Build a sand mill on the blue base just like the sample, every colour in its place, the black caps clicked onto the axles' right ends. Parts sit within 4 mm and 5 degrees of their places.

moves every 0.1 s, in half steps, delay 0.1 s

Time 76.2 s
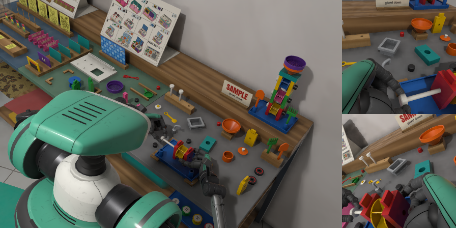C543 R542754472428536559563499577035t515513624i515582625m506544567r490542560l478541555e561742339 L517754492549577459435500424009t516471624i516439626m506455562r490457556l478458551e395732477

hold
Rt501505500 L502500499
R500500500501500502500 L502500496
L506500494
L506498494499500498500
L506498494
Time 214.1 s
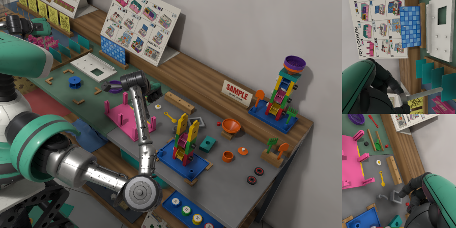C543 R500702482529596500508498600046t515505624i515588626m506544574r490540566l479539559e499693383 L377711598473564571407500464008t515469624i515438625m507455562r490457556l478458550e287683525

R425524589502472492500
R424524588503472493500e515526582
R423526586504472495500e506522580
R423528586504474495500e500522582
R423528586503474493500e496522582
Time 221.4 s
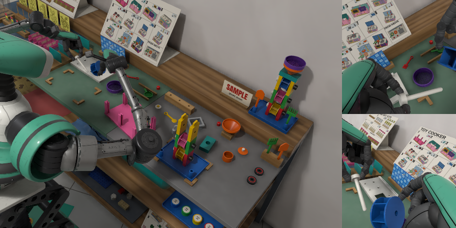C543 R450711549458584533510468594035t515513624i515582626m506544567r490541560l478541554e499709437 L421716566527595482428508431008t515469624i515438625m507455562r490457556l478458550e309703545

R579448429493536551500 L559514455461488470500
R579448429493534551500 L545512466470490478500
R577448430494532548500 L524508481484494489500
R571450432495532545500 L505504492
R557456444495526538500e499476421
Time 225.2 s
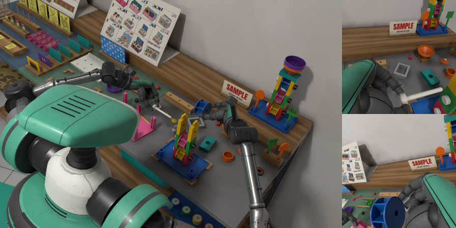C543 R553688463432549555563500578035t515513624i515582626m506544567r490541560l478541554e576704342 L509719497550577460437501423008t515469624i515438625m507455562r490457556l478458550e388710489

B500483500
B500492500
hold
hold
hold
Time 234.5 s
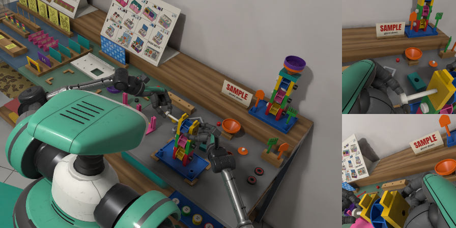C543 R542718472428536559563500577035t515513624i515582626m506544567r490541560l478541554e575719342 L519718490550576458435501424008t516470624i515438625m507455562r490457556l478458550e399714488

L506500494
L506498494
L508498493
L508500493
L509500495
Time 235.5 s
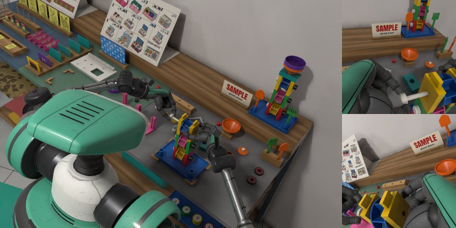C543 R542718472428536559563500577035t515513624i515582626m506544567r490541560l478541554e575719342 L523719487550576458435501424008t516470624i515438625m507455562r490457556l478458550e403715489

L509498492
L509498492
L509498492
L508500493
L508500493
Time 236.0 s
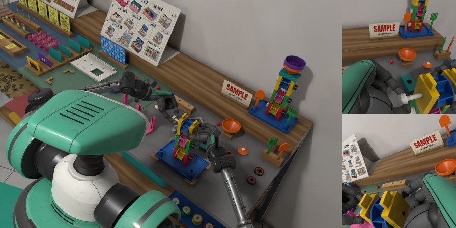C543 R542718472428536559563500577035t515513624i515582626m506544567r490541560l478541554e575719342 L525718485550576458435501424008t516470624i515438625m507455562r490457555l478458550e406716489

L509500492
L509500492
L509500492t500489497
L509498492
L509498492
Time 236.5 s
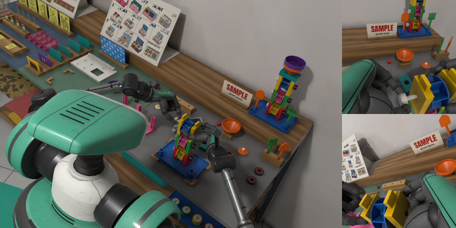C543 R542718472428536559563500577035t515513624i515582626m506544567r490541560l478541554e575719342 L527719483550576458435501424008t516470624i515438625m507455562r490457556l478458550e408717490

L509500492
L508500493
L508498493
L506498494
hold
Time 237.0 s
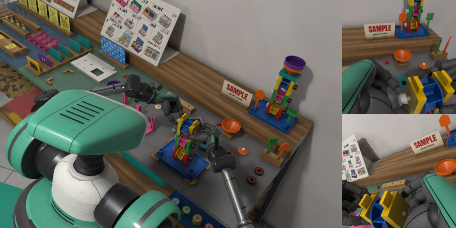C543 R542718472428536559563500577035t515513624i515582626m506544567r490541560l478541554e575719342 L529718482550576458435501424008t515469624i515438625m507455562r490457556l478458550e411717490

L502500499
hold
hold
Rt500502500i501497500 Lt501495499i501505499
Rt500499500i500499500 Lt501500500i500501500
Ri500501500 Lt500501500i500499500
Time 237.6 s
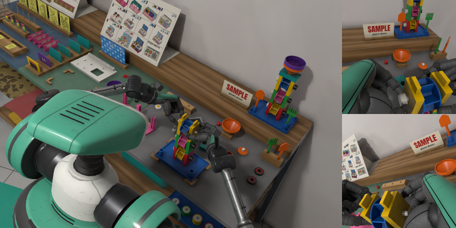C543 R542718472428536559563500577036t515512624i515582626m506544567r490541560l478541554e575719342 L530719481550576458435501424009t515470624i516437625m507455562r490457555l478458550e412717490

Rt500499500i500502500 Lt500501500i500499500
Rt500498500i500503500 Lt500502500i500498500
Rt500497500i500503500 Lt500503500i500497500
Rt500494500i500504500m500500503r500500502l500500502 Lt500506500i500493500m500501504r500502504l500501503
Rm500500505l501498503 Lm500501506
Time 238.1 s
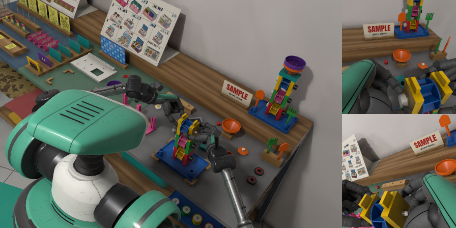C543 R542718472428536559563500577041t515509624i515586626m506544567r490541560l478541554e575719342 L530719481550576458435501424014t515474624i515434626m507455563r490457556l478458551e412717490

Rm500500505r500500502l500499503 Lm500500507r500502507l501502505
Rm500500504r500500502l501499503 Lm499500506r500500504l501501503
Rr500500502l500500502 Lm499500505r500500504l501502503
Rr500500502 Lm500501503l501501503
Rr500500502l500500501 Lm500500502r500500502
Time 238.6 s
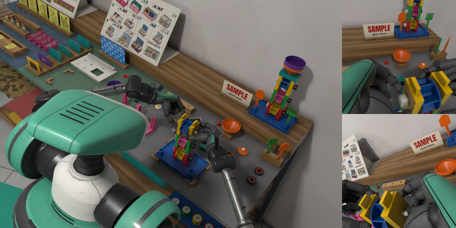C543 R542718472428536559563500577046t515505624i515588626m506543574r490541564l478539559e575719342 L530719481550576458435501424020t515478624i516428626m506457573r490459564l479461557e412717490

Lr500500502
R508494493r500499501 L495496503l500500501
R523484479 L487494510r500501501
R535472469 L480492514
R539464467 L480492514
R529446475 L486494511
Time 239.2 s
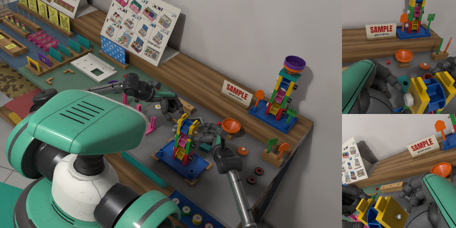C543 R547714467428536559563500577046t515505624i515588626m506543574r490540566l478539559e576715338 L527717483550576458435501424021t515478624i516428626m506457574r490460566l479461559e410717490

R514418489e509468499
R498406501e511474519
R492420507e510482524
R492448507
hold
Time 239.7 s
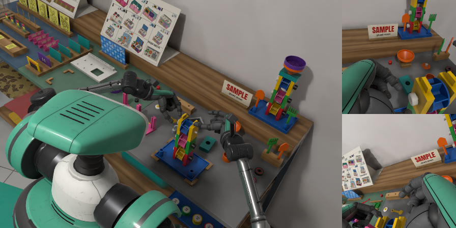C543 R549696466428536559563500577046t515505624i515588626m506543574r490540566l478539559e578708338 L526717484550576458435501424021t515478624i516428626m506457574r490460566l479461559e408716490

R498494501
hold
hold
B500501500
B500506500
B501514500
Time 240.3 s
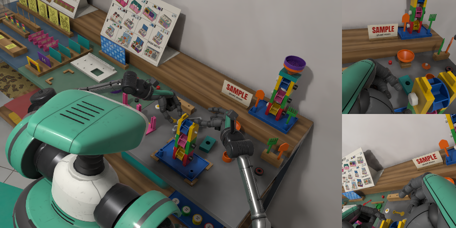C543 R549694466428536559563500577046t515505624i515588626m506543574r490540566l478539559e577708340 L526717485550576458435501424021t515478624i516428626m506457574r490460566l479461559e407716490

B501523500
R494498506500500500500 B502530500
B502537500
B503543500
B503550500
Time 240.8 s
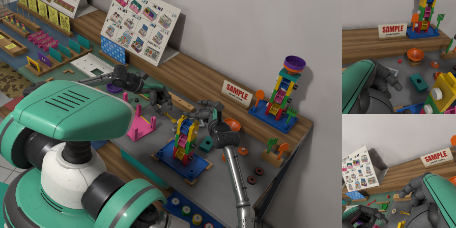C543 R538694476428535559563500577046t515505624i515588626m506543574r490540566l478539559e569708348 L515717494550576458435501424021t515478624i516428626m506457574r490460566l479461559e399716498

B503555500
R497500502 B503561500
B503565500
B504568499
B504570499
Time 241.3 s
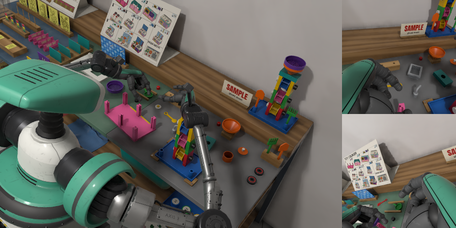C543 R516694496428535559563500577046t515505624i515588626m506543574r490540566l478539559e547708367 L493717515550576458435501424021t515478624i516428626m506457574r490460566l479461559e377716518

B504572500
B504573500
B504573500
B502573501
B503571500
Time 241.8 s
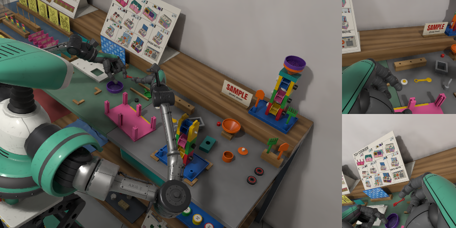C543 R490693519427535559563500578046t515505624i515588626m506543574r490540566l478539559e520708393 L467716537550576459435501424021t515478624i516428626m506457574r490460566l479461559e350716543

B504569499
B504564500
B503559500
B503553499
B503547500
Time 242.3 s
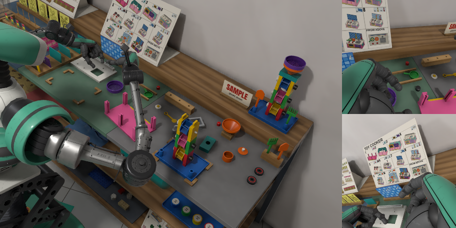C543 R464693543428535559563500577046t515505624i515588626m506543574r490540566l478539559e495708416 L441716562550576458435501424021t515478624i516428626m506457574r490460566l479461559e322716565

B503542500
B502536500
B501528500
B501520500
B501512500
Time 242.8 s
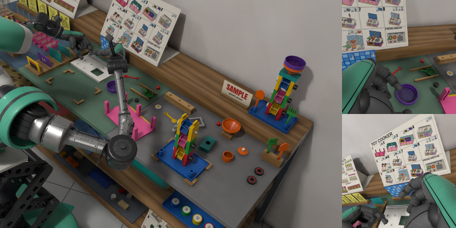C543 R450694557428536559563500577046t515505624i515588626m506543574r490540566l478539559e480708429 L427717575550576458435501424021t515478624i516428626m506457574r490460566l479461559e307716579

hold
hold
hold
hold
hold
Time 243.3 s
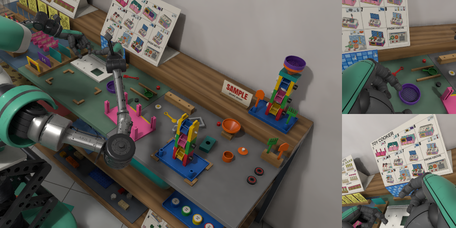C543 R449694558428535559563500577046t515505624i515588626m506543574r490540566l478539559e477708432 L426717576550576458435501424021t515478624i516428626m506457574r490460566l479461559e305716581

hold
hold
R497504499499502498500i500501500
R508518502486506492500t500506500i500495500
R521534504472510484500t500511500i500489500
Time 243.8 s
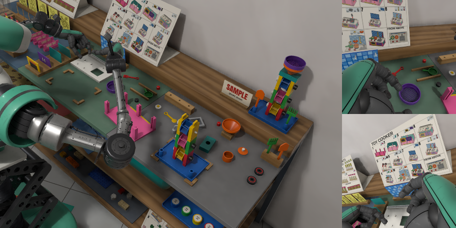C543 R450694558429537560564500577046t515505624i515588626m506543574r490540566l478539559e477708432 L426717576550576458435501424021t515478624i516428626m506457574r490460566l479461559e305716581

R532546506459514478500t500511500
R539554507450518474500t500510500i500489500
R543554509446520472500t500509500i500494500
R541554510445520470500t500503500i500494500
R539554511445518470500t501502499i501494499m500500499r500500499
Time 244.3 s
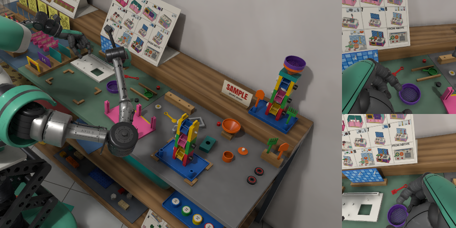C543 R461708559447571547576514563023t515521625i515573626m506543574r490540566l478539559e479704441 L426717576550576458435501424021t515478624i516428626m506457574r490460566l479461559e305716581

R539554511445518470500t500501500i500498500m500500501r500501500
R539554511446520469500t500502500i500497500m500500501e493472577
R538556512446520469500t500504499i500495499m500500498r500500498l501500498e486474578
R536560513444520469500t500501500i500499500m500501500r500499500l501500500e479476585
R536564513444520469500i500503500m500500501r500500501
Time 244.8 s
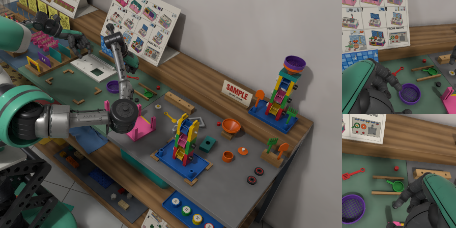C543 R474725561477597508591518538016t515524624i515567625m506543573r490540565l479539558e476697467 L426717576550576458435501424021t515478624i516428626m506457574r490460566l479461559e305716581

R536568513445520470500l500500501
R536572513445520470500
R533580513446518469500
R529584513449518470500
R521578508457514475500
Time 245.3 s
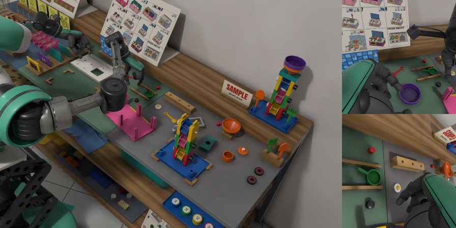C543 R485743563499593464599507514019t515523624i515571625m506543575r490540566l479539559e462697491 L426717576550576458435501424021t515478624i516428626m506457574r490460566l479461559e305716581

R513562506470510481500
R505536501484506489500
R500516500
hold
hold
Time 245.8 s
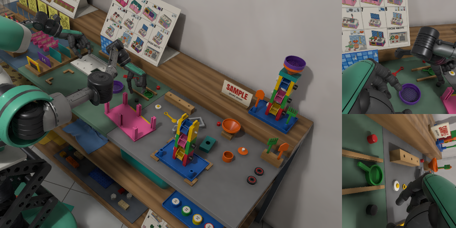C543 R487751563504587450600500508019t515523624i515571625m506543575r490540566l479539559e453700500 L426717576550576458435501424021t515478624i516428626m506457574r490460566l479461559e305716581

hold
hold
R496502500
R493502500
hold
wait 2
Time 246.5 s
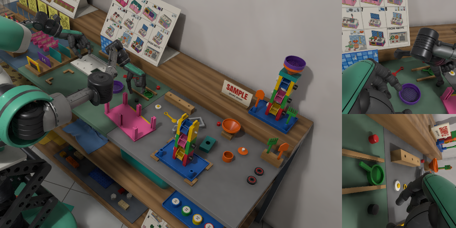C543 R487752563504587450600500509019t515523624i515571625m506543575r490540566l479539559e453701500 L426717576550576458435500424021t515478624i516428626m506457574r490460566l479461559e305716581

R501518502
R502536503
R501548502498498501500
R500546500
R497538499
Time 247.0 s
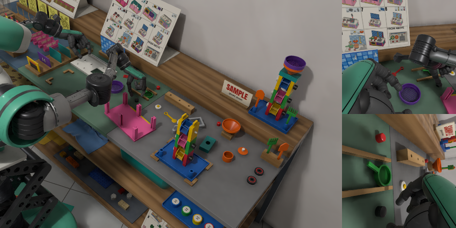C543 R487757564504586450600500509019t515523624i515571625m506543575r490540566l479539559e451703501 L426717576550576458435500424021t515478624i516428626m506457574r490460566l479461559e305716581

R497526499
R497514499
hold
hold
R496498500t500503500i500498500
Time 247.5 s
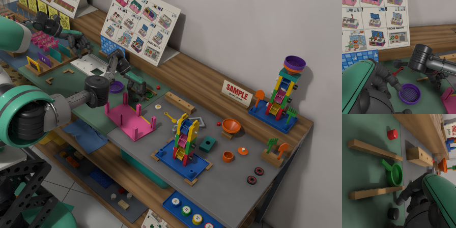C543 R488763564504586450600500509019t515523624i515571625m506543575r490540566l479539559e449706502 L426717576550576458435501424021t515478624i516428626m506457574r490460566l479461559e305716581

R494498501t500505500i500496500
Rt500505500i500496500
Rt500504500i500496500
Rt500504500i500495500
Rt500504500
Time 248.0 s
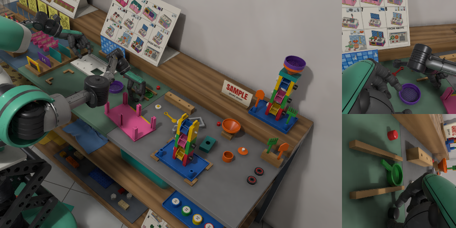C543 R487763564504586450600500509011t515529624i516566625m506543575r490540566l479539559e449706502 L426717576550576458435501424021t515478624i516428626m506457574r490460566l479461559e305716581

Rt500504500i500495500
Rt500502500i500497500
Rt500503499i500496499m500500499r500500499l500500499
Rm500500497r500500497l500500498
Rt500506499i501494499l500500497
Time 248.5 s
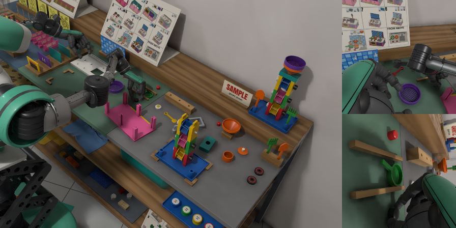C543 R487763564504586450600501509007t515531624i515563626m506543574r490540566l479539559e449706502 L426717576550576458435501424021t515478624i516428626m506457574r490460566l479461559e305716581

Ri501495499m500500497r500500497
Rm500500497r500500497l501501498
Rm500500497r500501498
hold
R496498498
hold
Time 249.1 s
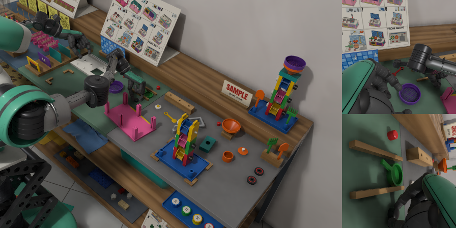C543 R487763564504586450600501509006t515531625i516562626m507544569r490541561l479540555e449706502 L426717576550576458435501424021t515478624i516428626m506457574r490460566l479461559e305716581

hold
hold
R499484498 L500504493492500491500t500495500i500506500
R499464498e511478496 L504508484484498482500t500489500i500512500
R497444499e515468493 L507510477477498474500t500489500i501513500
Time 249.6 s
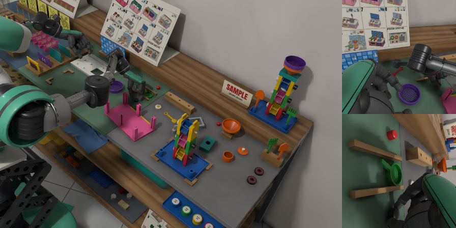C543 R487762564504586450600501509006t515531625i516562626m507544569r490541561l479540555e450706502 L427717575551574457435500424019t515477624i516430626m506457574r490460566l479461559e305716581

R496432500 L509510476475498471500t500490500i500507500
R496424500 L509512476479498473500t500497500i500505500
R497422499 L506510482483498480500t500497500
R497434499 L502506492490498487500t500497499i501506498
R497452499 Lt500498500i500501499
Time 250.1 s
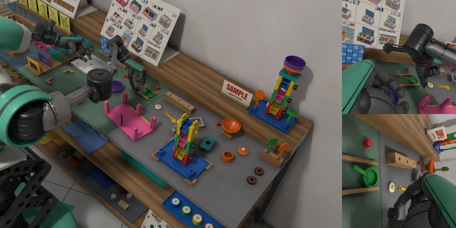C543 R487744564504587450600500509006t515531625i516562626m507544569r490541561l479540555e453697501 L430718570566553446437500423000t515465624i516443626m506456574r490460566l479461559e300723577

R497474499 Li500499500
L496502500
hold
hold
hold
hold
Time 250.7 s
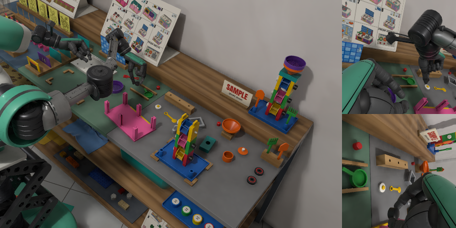C543 R487738564504586450600500509006t515531625i516562626m507544569r490541561l479540555e453694501 L430718569567550446437500422000t515463624i516444625m506456574r490460566l479461559e299724576

hold
L492504502
hold
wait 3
Rt501505498r500500499 B500496500
B499489500
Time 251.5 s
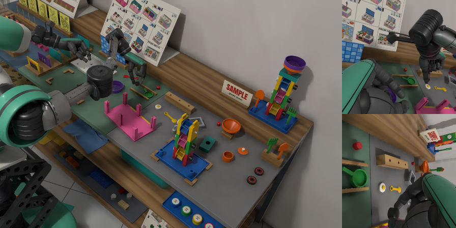C543 R487738564504586450600500509006t515531625i516562626m507544569r490541561l479540555e453694501 L430718569567550446437500422000t515463624i516444625m506456574r490460566l479461559e299724576

B499480500
B498473500
L500500496 B498465500
B497459500
B497452500
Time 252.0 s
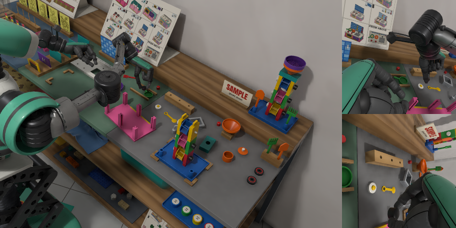C543 R497738555504586450600500509006t515531624i516562626m507544569r490541561l479540555e461694493 L439718560567550446437500422000t515463624i516444625m506456574r490460566l479461559e307724569

B496447499
B496442499
B496438500
B496434500
B496432500
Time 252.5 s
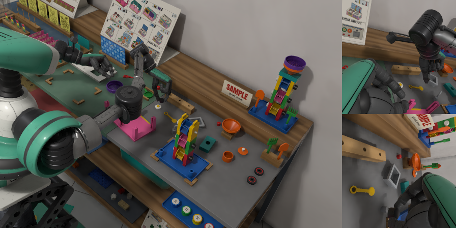C543 R520738532504586450600500509006t515531624i516562626m507544569r490541561l479540555e486694469 L463718538567550446437500422000t515463624i516444625m506456574r490460566l479461559e332724545

B496431499
B495430499
B494431499
B496432500
B497435500
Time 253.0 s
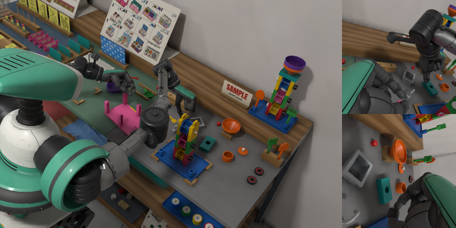C543 R543737510505586450600500509006t515531624i516562626m507544569r490541561l479540555e507694449 L485718516567550446437501422000t515463624i516444625m506456574r490460566l479461559e355724525

B496437500
B496441500
B496446500
B497452499
B497459500
